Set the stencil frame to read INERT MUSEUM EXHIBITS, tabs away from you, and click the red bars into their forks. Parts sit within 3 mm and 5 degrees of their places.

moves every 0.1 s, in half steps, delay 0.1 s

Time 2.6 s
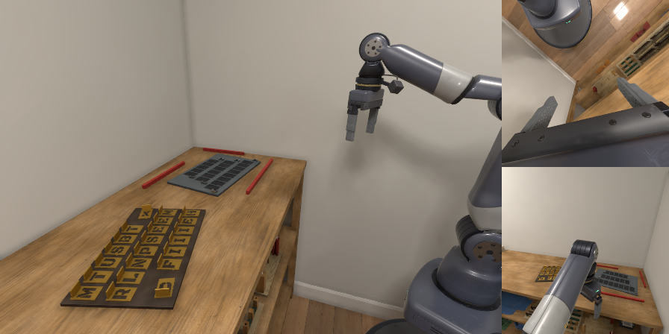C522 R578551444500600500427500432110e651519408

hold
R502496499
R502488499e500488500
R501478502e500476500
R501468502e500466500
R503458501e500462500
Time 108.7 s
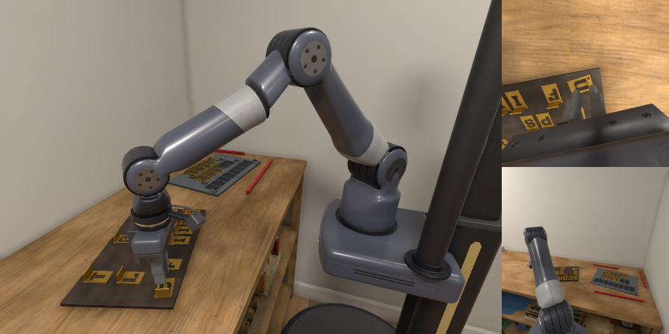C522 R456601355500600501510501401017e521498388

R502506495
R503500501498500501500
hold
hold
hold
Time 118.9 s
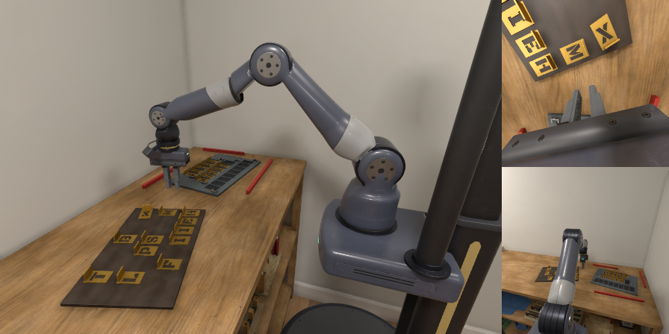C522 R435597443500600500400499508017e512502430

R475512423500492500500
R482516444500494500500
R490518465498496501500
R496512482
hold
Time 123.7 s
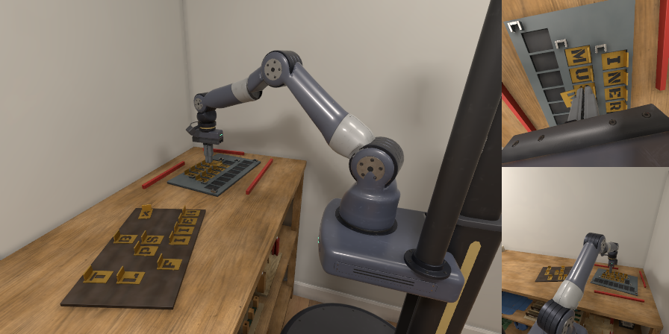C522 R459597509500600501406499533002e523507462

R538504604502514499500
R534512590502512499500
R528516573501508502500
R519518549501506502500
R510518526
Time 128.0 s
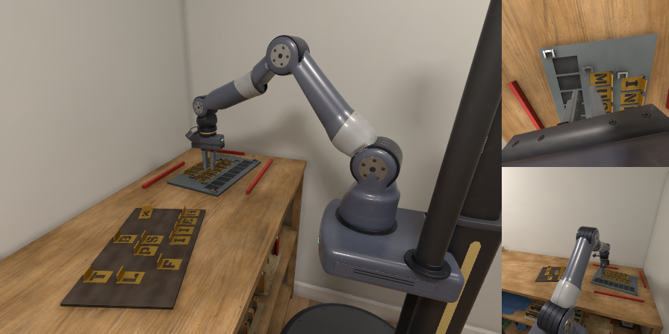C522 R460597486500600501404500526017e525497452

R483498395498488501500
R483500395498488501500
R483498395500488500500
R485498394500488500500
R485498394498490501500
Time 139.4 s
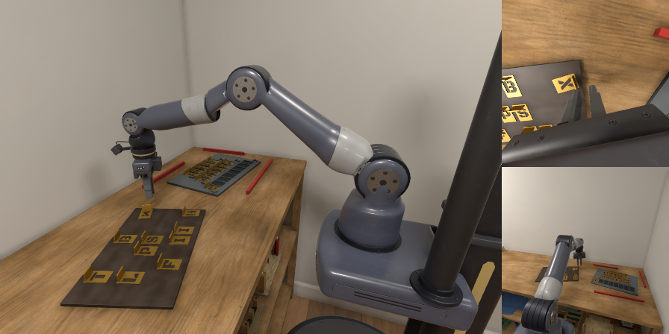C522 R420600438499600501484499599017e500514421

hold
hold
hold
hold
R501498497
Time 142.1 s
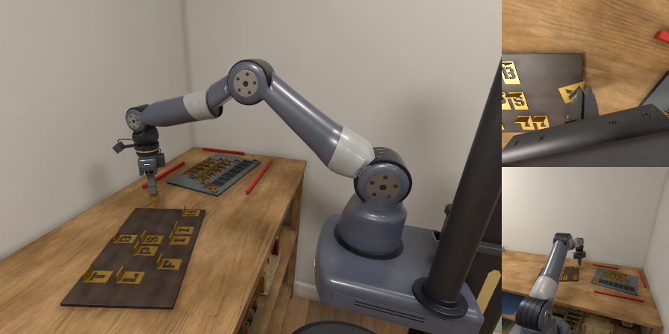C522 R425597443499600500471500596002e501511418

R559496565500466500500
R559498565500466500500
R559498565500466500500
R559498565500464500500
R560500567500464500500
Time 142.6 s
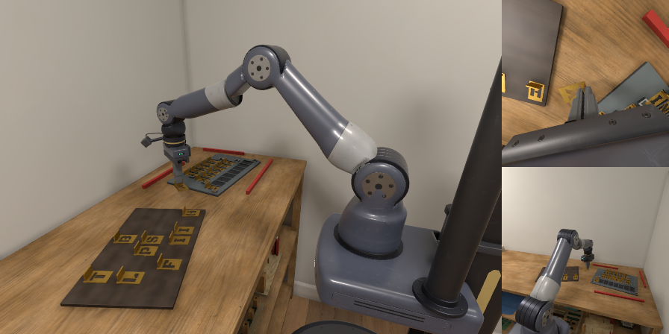C522 R440597461499600500442500582002e510503426

R558498566502466499500
R558498566502466499500
R559502565500466500500
R557504564500466500500
R551510556500470500500
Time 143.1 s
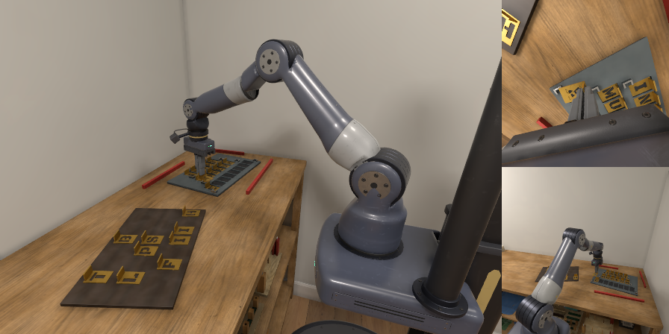C522 R456597479499600500419500559002e518500435

R541516545500476500500
R527520529500484500500
R517518516502490499500
R510510506
hold
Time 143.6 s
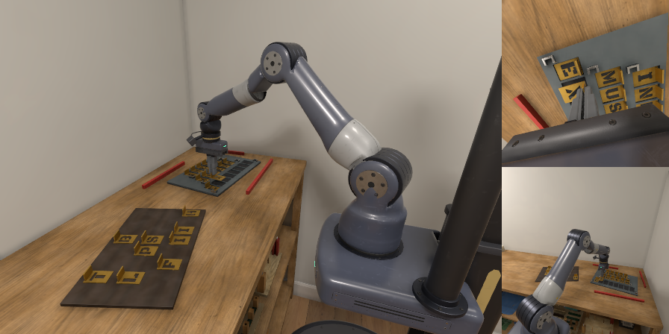C522 R464602488500600500410500544002e521501441

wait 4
R499500498
hold
R501498497
hold
R502498499
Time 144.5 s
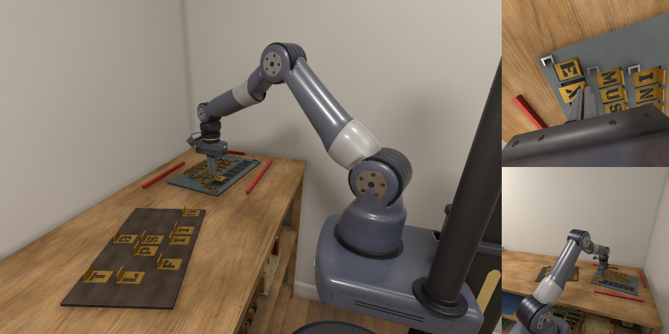C522 R464602488500600500410500544002e521501441

R502502499
R502510499498500501500
R503520501
R503522501
R502518499
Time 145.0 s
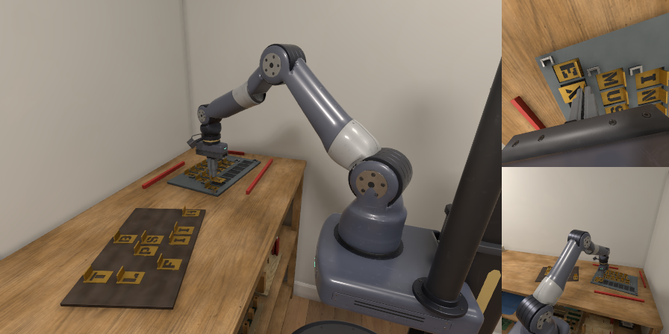C522 R464604488500600499410500544002e520503441

R502514499
R502512499
R502508499
hold
hold
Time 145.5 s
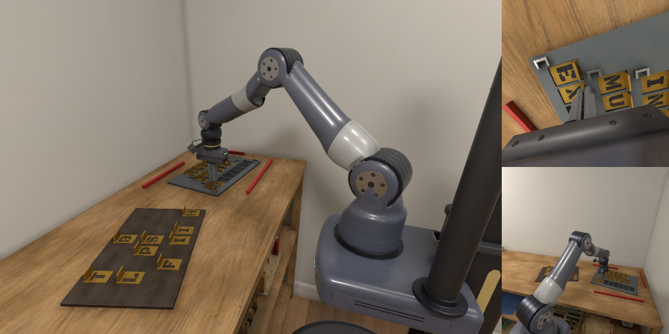C522 R464609488500600500410500544002e519504442

R502500499500500500515
hold
hold
hold
R502484499
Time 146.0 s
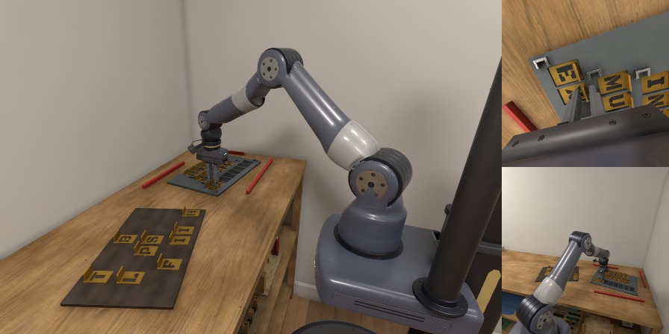C522 R464609488500600500410500544017e519504442

R502460499
R498446490501498502500
R493450472500494500500
R488462446500488500500
R481478423500482500500
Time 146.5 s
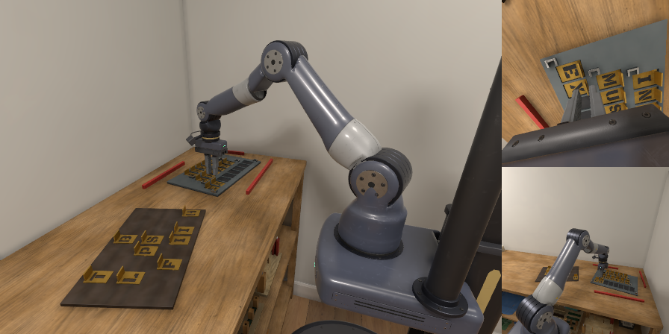C522 R463600485499600500409500542017e521500439

R478488406500480500500
R476496403500478500500
R476498403500478500500
R476498403500478500500
R474500404498478501500
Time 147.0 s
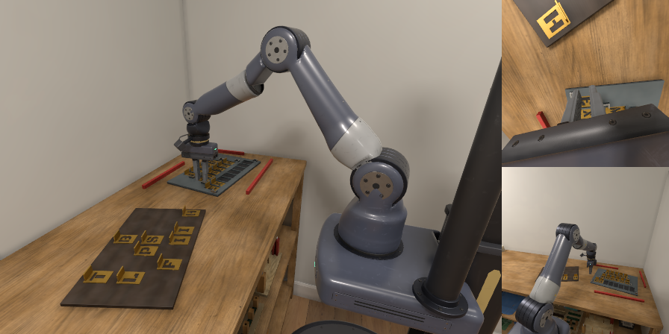C522 R456597459500600500403500523017e520492424

R475502406498478501500
R478508411500480500500
R481512423501484502500
R487518444498488501500
R494520468498492501500
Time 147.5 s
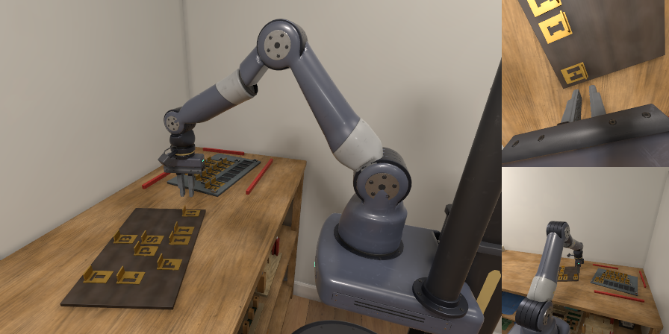C522 R450599435499600500400499505017e516492414

R497516484
hold
R502500499
hold
hold
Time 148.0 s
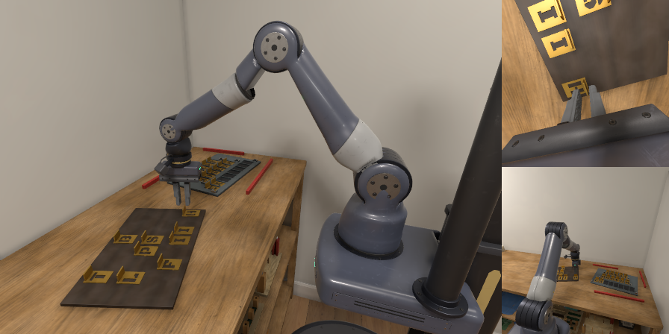C522 R449602432499600500400499502017e515493413

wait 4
R502514504502498499500
R502526504
R501526502
R500518500
R502510499
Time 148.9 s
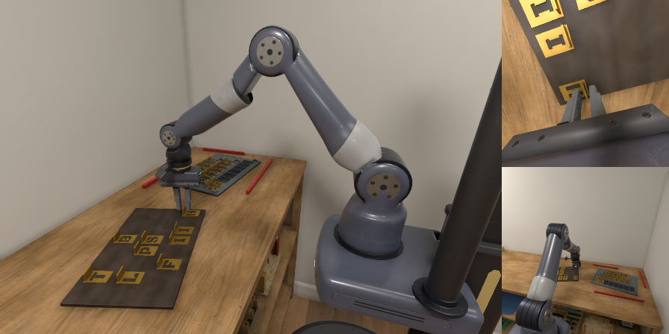C522 R448607433500600501400500502017e513495414

hold
R503498501
R503498501500500500483
hold
hold
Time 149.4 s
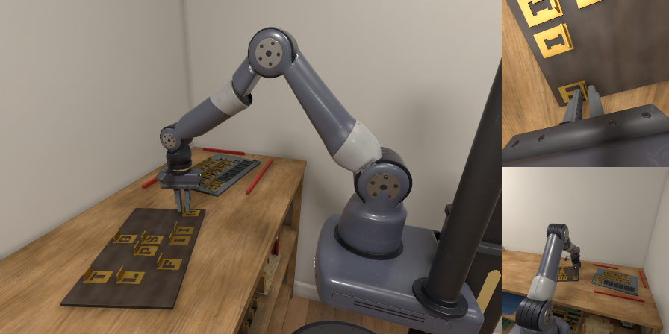C522 R449608433500600501400500502009e513495414

R502500499
hold
hold
R503476501
R502454504
R507448519500504500500
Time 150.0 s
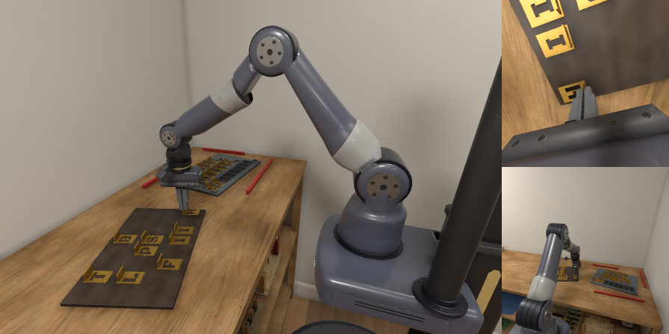C522 R449604433500600501400500502002e513495414

R513458538500508500500
R522472565500512500500
R527484585500516500500
R531494594500518500500
R532498596500520500500
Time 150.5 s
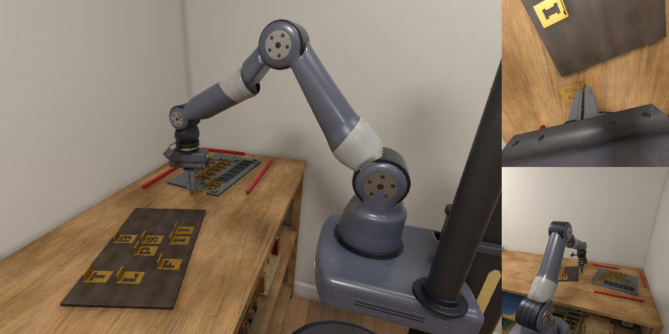C522 R453597448500600500401500512002e519491419

R531500594500520500500
R531498594500518500500
R529498595502518499500
R531500594502518499500
R531502594500518500500
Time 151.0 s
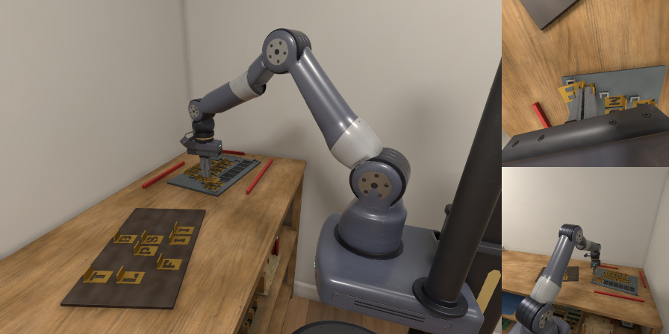C522 R461597474500600500404500530002e522495431

R530504592501518502500
R527510580502516499500
R521516563502512499500
R513522542500508500500
R509520524500506500500
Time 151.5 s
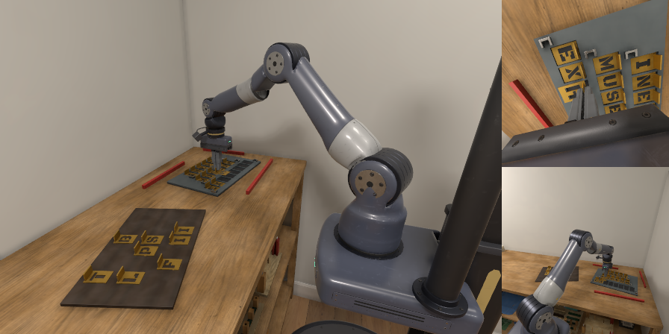C522 R468601496500600500410500543002e523503445

R504510509
R503502501
hold
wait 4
R501498497
hold
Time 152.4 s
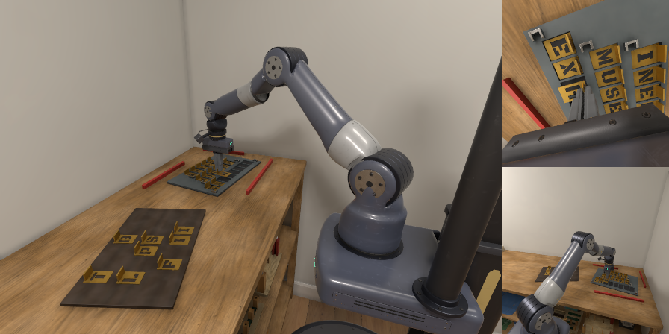C522 R468602497500600500410500544002e523504446

hold
hold
R502510499501500502500
R502522499
R502524499
R502518499
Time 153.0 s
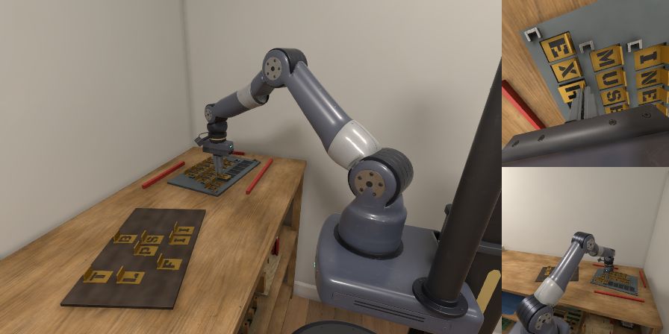C522 R468606497500600500410500544002e522505446

R502514499
R502512499
R502506499
hold
hold
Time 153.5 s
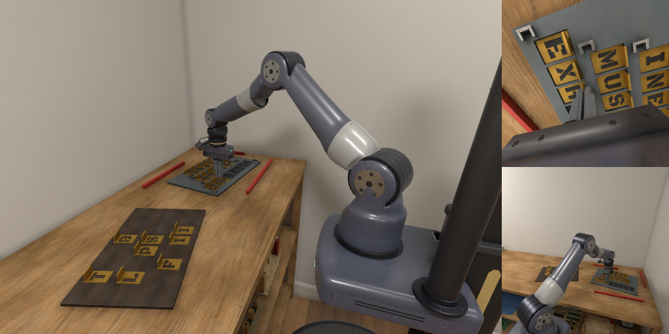C522 R468609497500600501410499544002e522506447

R502498499500500500515
hold
hold
hold
R502494499
R502472499
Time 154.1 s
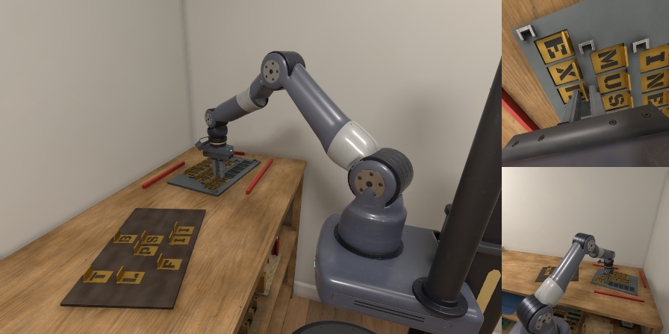C522 R468609497500600501410500544017e522506447

R500450496
R497446479500496500500
R492454455500492500500
R485470425500490500500
R480484401500486500500
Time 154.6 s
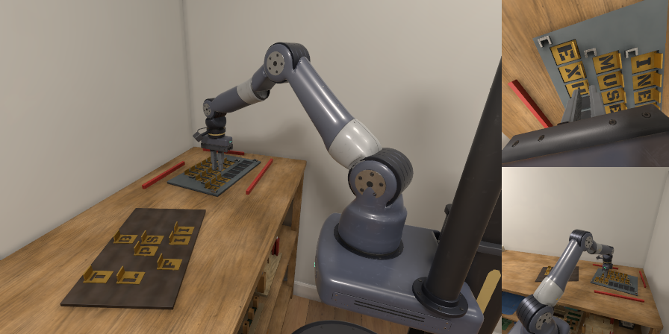C522 R467599493500600501409499542017e524500442

R476494389500484500500
R477498389500484500500
R477498391500484500500
R477498391500486500500
R476498389498486501500
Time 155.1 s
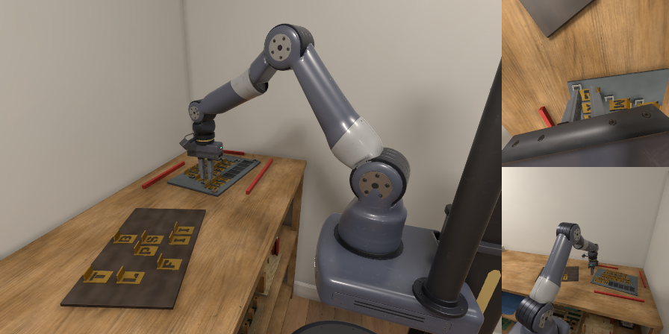C522 R461597464500600501404499528017e523492427

R475500390498484501500
R476498392498484501500
R476500394500484500500
R477502391500484500500
R476504394498484501500
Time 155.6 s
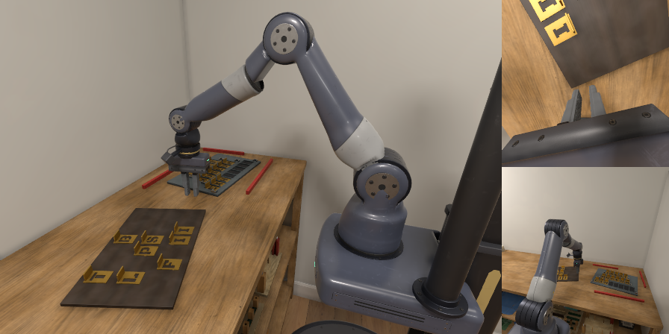C522 R453597432500600501401499513017e520488410

R481510407498486501500
R485516425498490501500
R489520450500494500500
R495518471500496500500
R498510487
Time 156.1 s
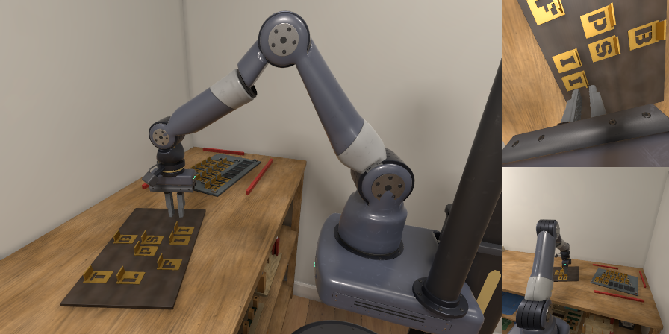C522 R448600412499600501400499503017e516490403

R501502497
hold
hold
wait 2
R502498504
R503498505
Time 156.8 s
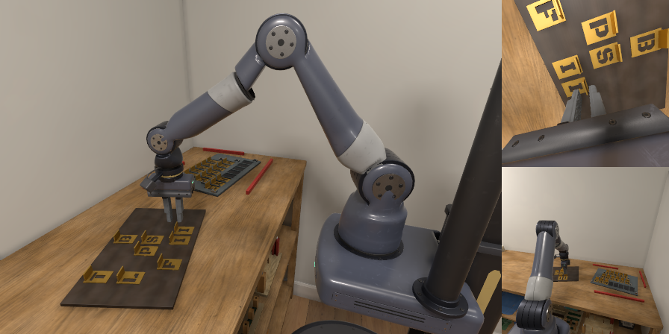C522 R448602410499600501400499502017e515491403

hold
hold
hold
R502514499
R501526497
R501528497
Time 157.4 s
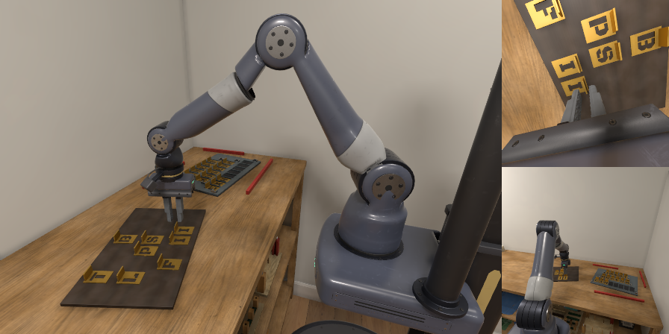C522 R448603411499600501400499502017e515491403

R502520499498498501483
R503510501
R503502501500500500500
hold
hold
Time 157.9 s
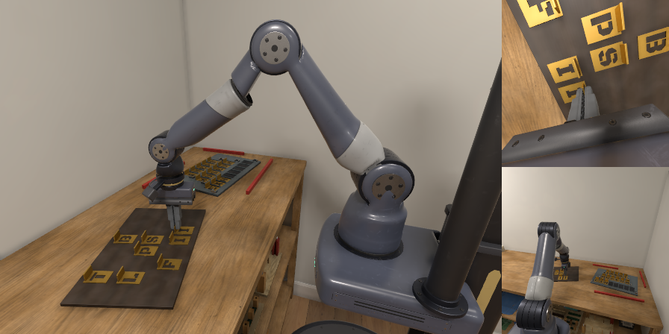C522 R448608410499600500400499502002e513493403

hold
R503476501
R503454505
R508448521500504500500
R513458542500506500500
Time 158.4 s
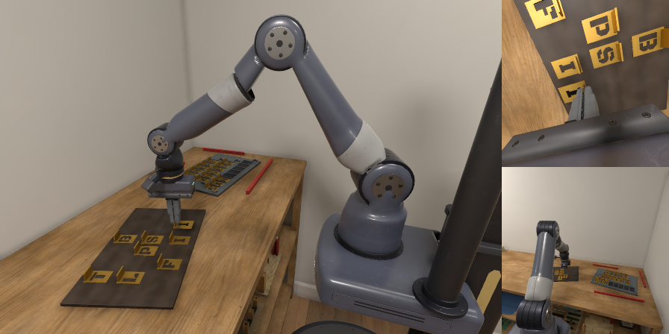C522 R449600412499600500400499503002e516490404

R521472572500510500500
R526486596500512500500
R528494606500514500500
R530496605500514500500
R530498605500514500500
